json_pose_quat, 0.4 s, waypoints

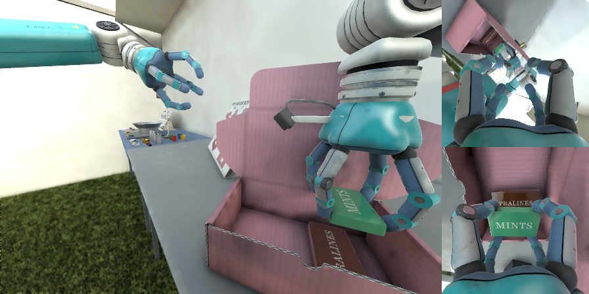R 369 -119 107, 0 -1 -100, 52 -86 1, 68, tips 0 -42 123, 41 0 123, 0 39 123, -38 0 123. L 483 136 265, -8 -88 -48, 99 -10 2, 52, tips 0 33 123, 33 0 123, 0 -33 123, -33 0 123. Base. Head 10 14. Camera 170 17 225, 95 17 -25, 18 -98 0
{"right": {"position": [0.369, -0.119, 0.107], "rotation": [0.005, 0.963, 0.269, 0.000], "gripper": 0.068, "thumb": [0.000, -0.042, 0.123], "index": [0.041, 0.000, 0.123], "middle": [0.000, 0.039, 0.123], "ring": [-0.038, 0.000, 0.123]}, "left": {"position": [0.483, 0.136, 0.265], "rotation": [0.349, 0.640, 0.572, -0.375], "gripper": 0.052, "thumb": [0.000, 0.033, 0.123], "index": [0.033, 0.000, 0.123], "middle": [0.000, -0.033, 0.123], "ring": [-0.033, 0.000, 0.123]}, "base": [0.000, 0.000, 0.000], "head": [0.179, 0.251]}

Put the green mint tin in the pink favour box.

{"right": {"position": [0.369, -0.119, 0.062], "gripper": 0.053, "thumb": [0.000, -0.033, 0.121], "index": [0.025, 0.002, 0.120], "middle": [0.002, 0.024, 0.120], "ring": [-0.024, 0.002, 0.120]}, "left": {"gripper": 0.053, "ring": [-0.032, 0.000, 0.123]}}
